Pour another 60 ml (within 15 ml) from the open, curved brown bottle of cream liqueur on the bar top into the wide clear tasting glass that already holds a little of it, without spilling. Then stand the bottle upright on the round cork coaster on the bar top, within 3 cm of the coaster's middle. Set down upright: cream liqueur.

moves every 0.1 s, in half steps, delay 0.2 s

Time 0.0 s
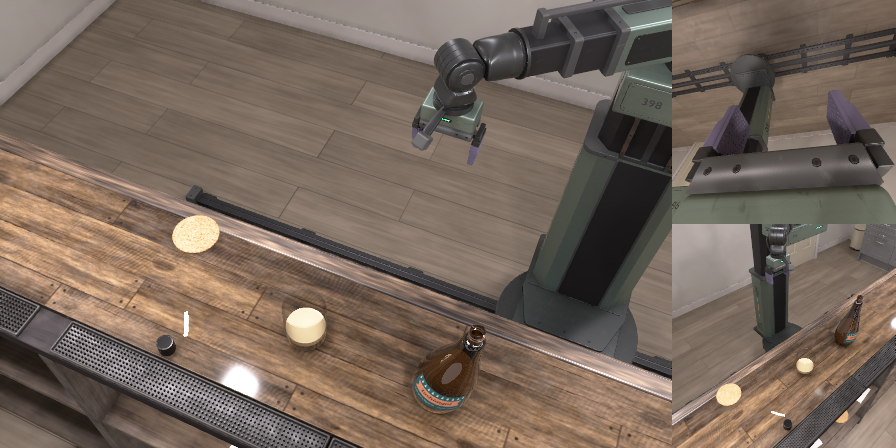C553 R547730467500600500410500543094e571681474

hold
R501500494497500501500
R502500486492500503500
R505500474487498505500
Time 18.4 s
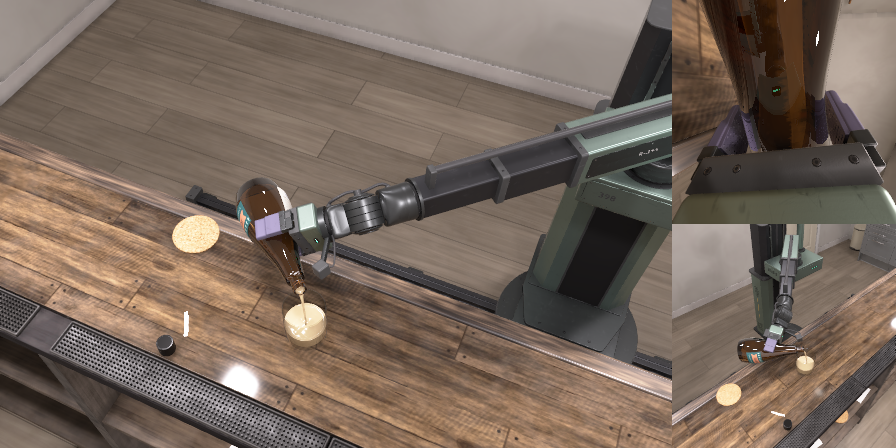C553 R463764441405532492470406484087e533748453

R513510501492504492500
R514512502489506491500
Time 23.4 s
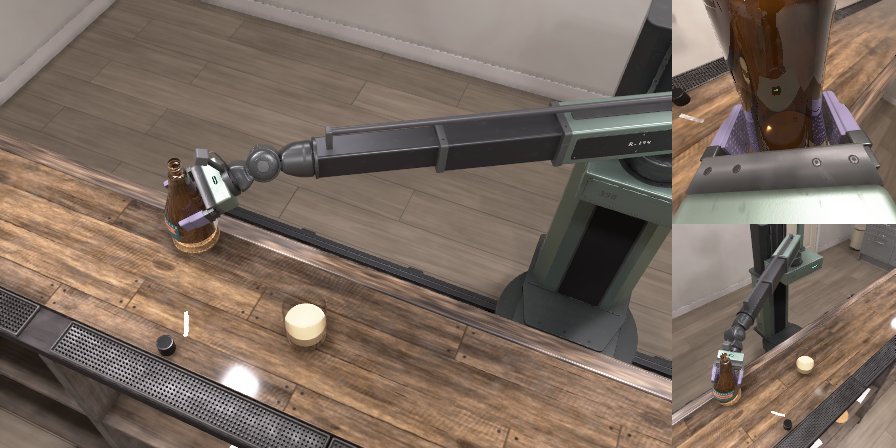C553 R417761461410529468461475588081e486747479

hold
hold
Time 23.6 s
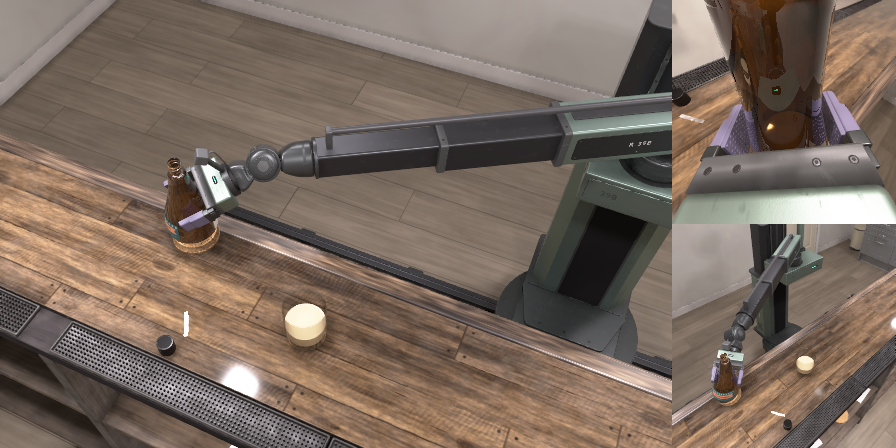C553 R417761461410529468460475588085e486747479

hold
hold
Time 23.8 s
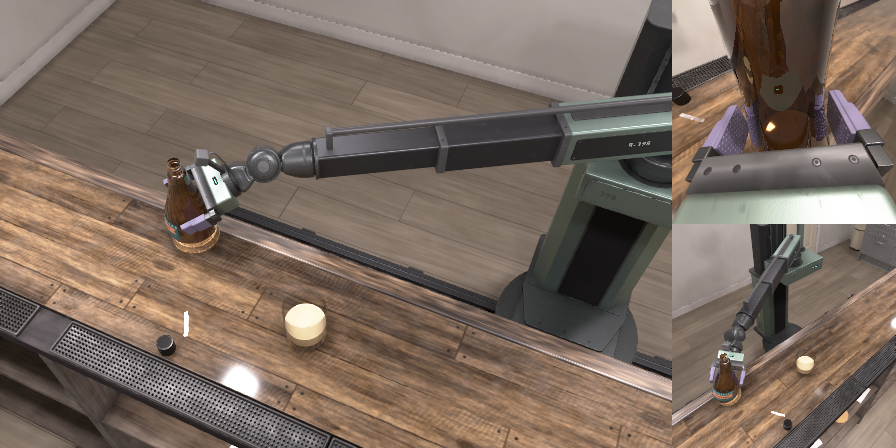C553 R417761461410529468461475588094e486747479

hold
R506496501497500501500
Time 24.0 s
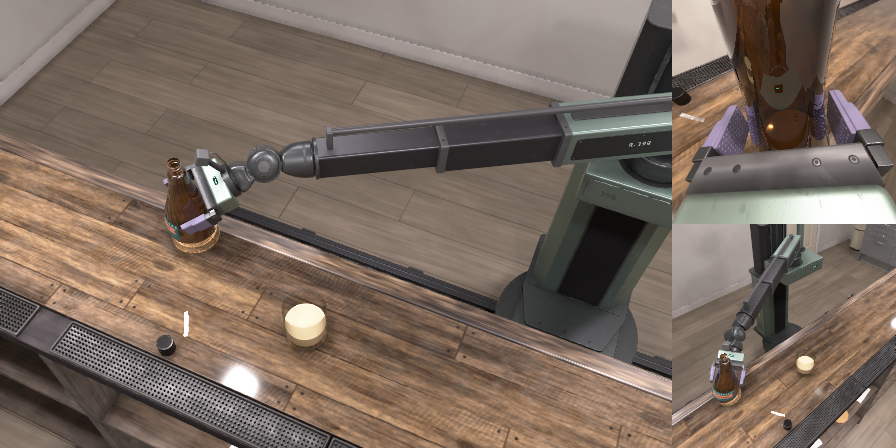C553 R417761461410529468461475588094e486747479

R510492502494500504500
R514484504495500507500
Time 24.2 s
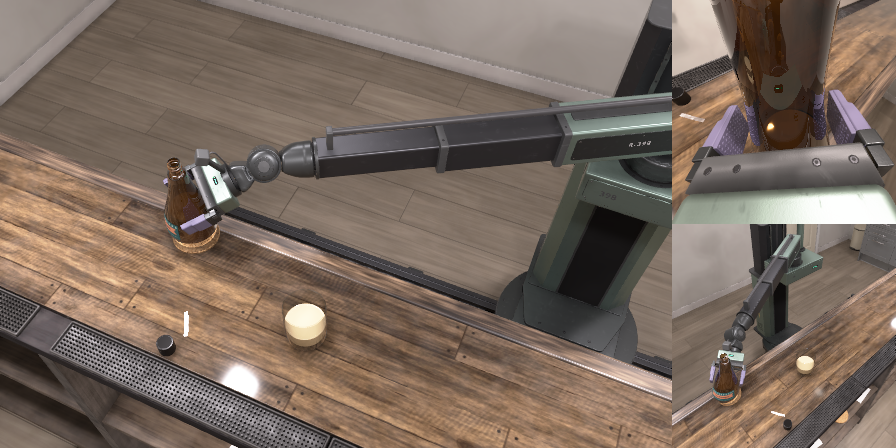C553 R417761461410529468461475588094e486747479

R519482506496500509500
R538488514497500507500
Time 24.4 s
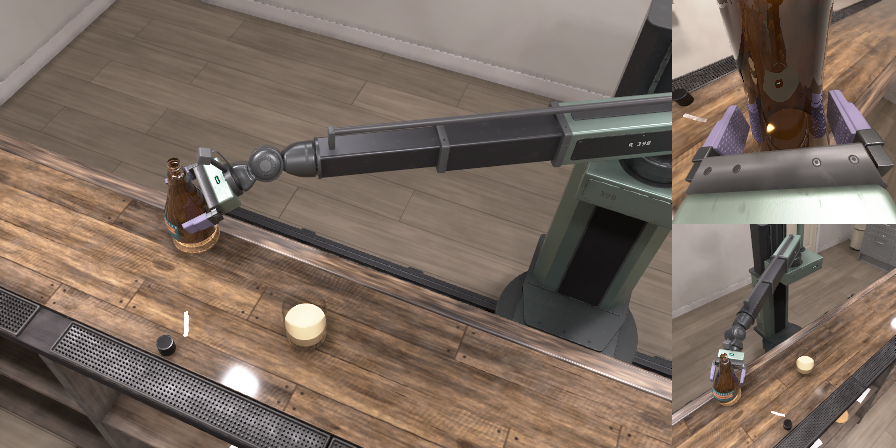C553 R419760461409527467461476589094e488747480

R557496525
R571498533
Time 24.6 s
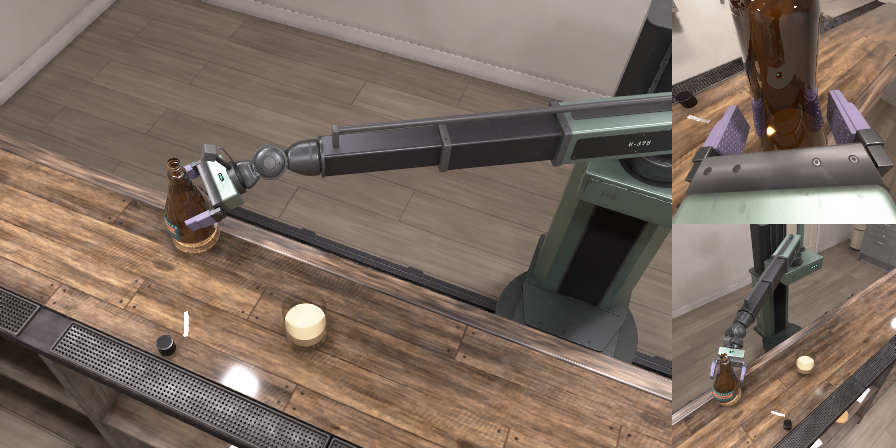C553 R421758462409524467462476589094e490747481

R576500535
R569500532
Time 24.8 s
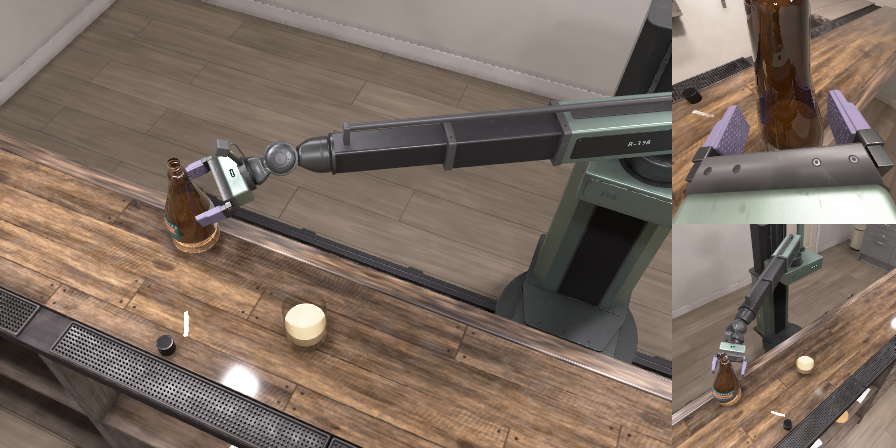C553 R425758464408523467462476589094e496747483

R558500527
R541502520
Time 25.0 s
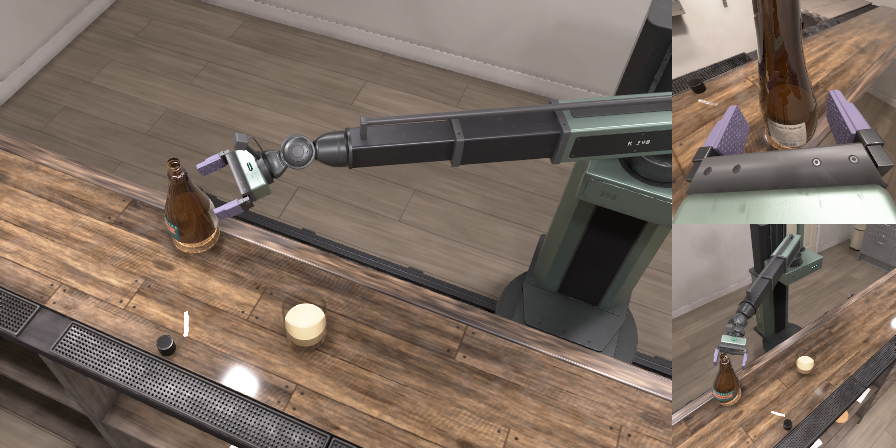C553 R435758468408522467462476589094e505747487

R527500514
R511500505
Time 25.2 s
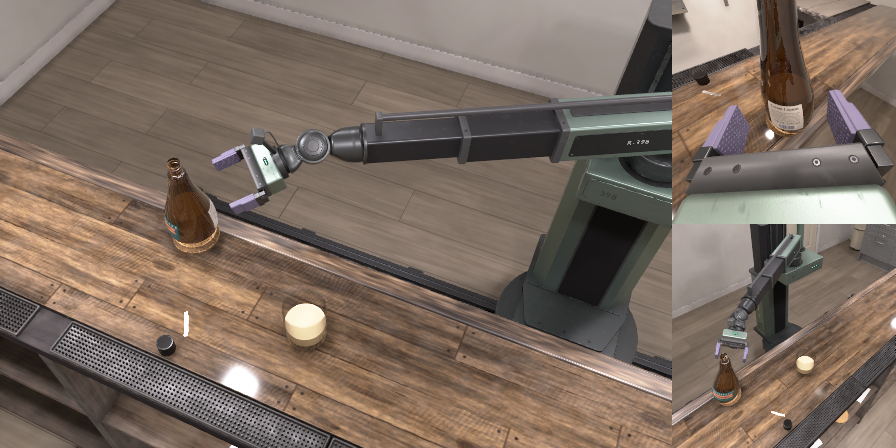C553 R442758471408522467462476589094e512747489

hold
R500502500
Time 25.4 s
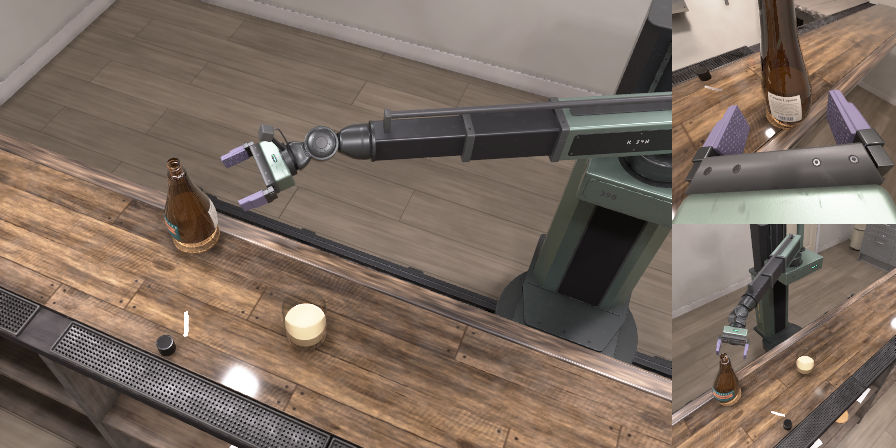C553 R445758473408522467462476589094e515747491

hold
R500500500
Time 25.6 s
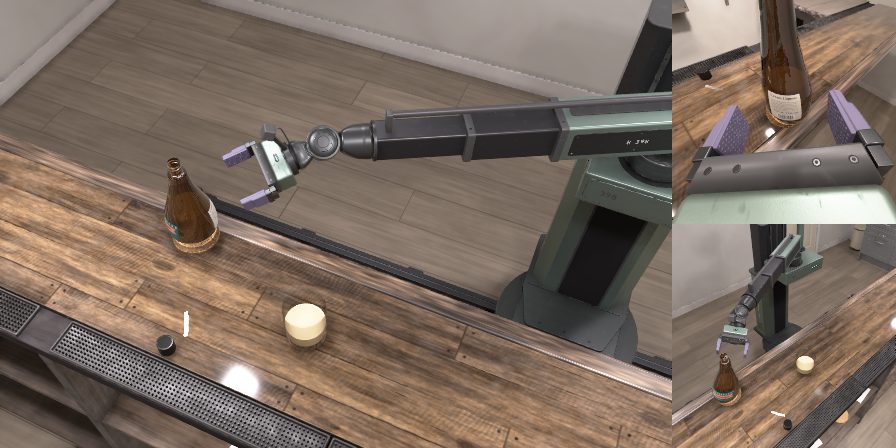C553 R446758473408522467462476589094e515747491

hold
hold
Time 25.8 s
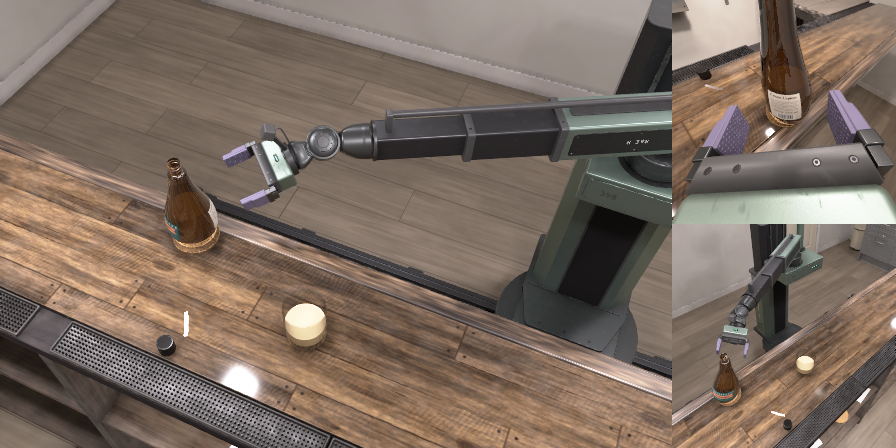C553 R446758473408522467462476589094e515747491

hold
hold
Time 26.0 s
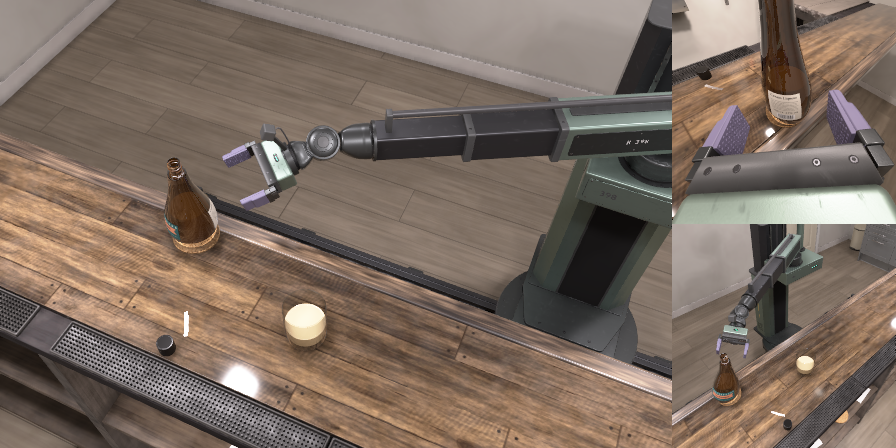C553 R446758473408522467462476589094e515747491

hold
hold
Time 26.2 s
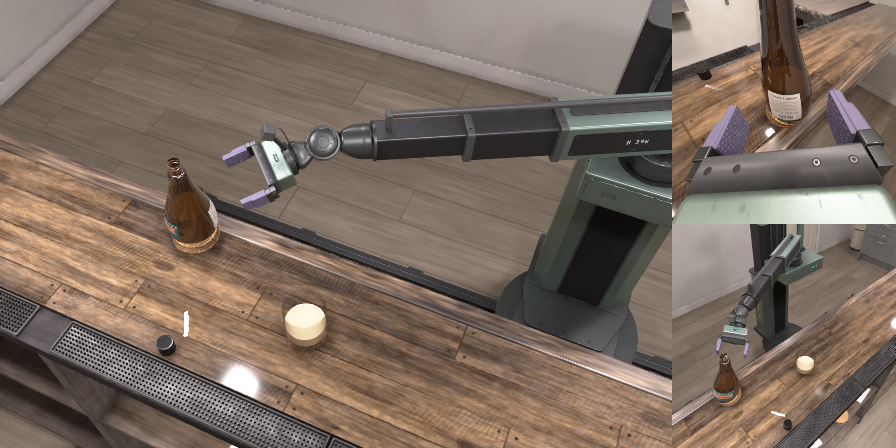C553 R446758473408522467462476589094e515747491

hold
hold
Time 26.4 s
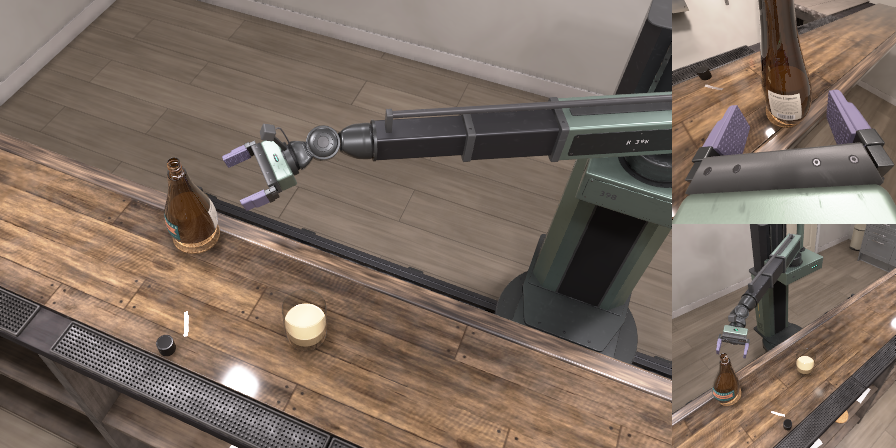C553 R446758473408522467462476589094e515747491

hold
hold
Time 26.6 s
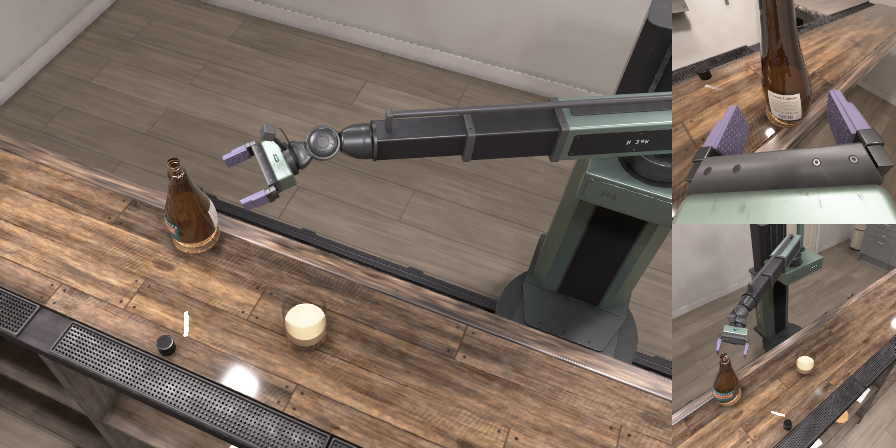C553 R446758473408522467462476589094e515747491

hold
hold
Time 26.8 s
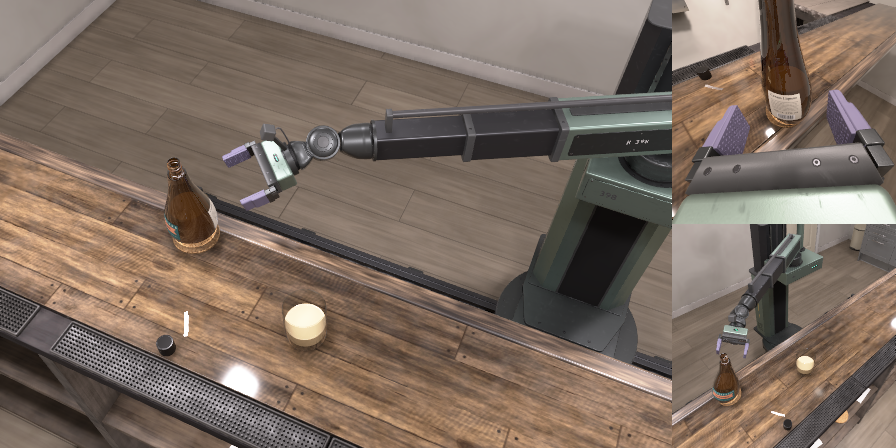C553 R446758473408522467462476589094e515747491

hold
hold
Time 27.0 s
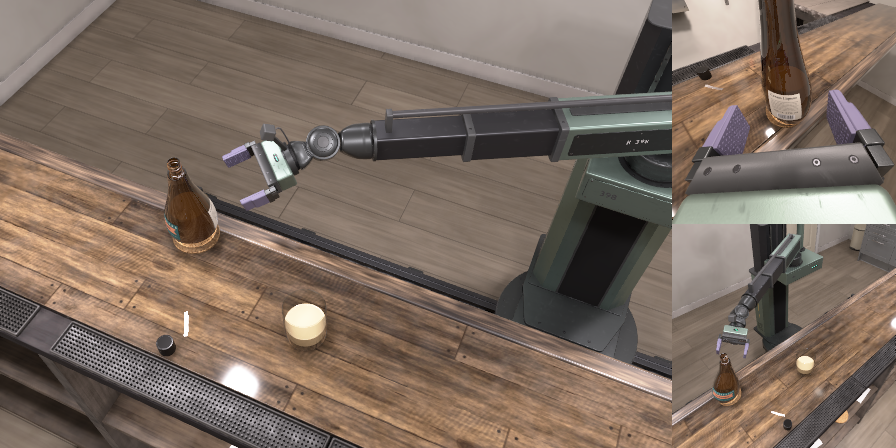C553 R446758473408522467462476589094e515747491

done
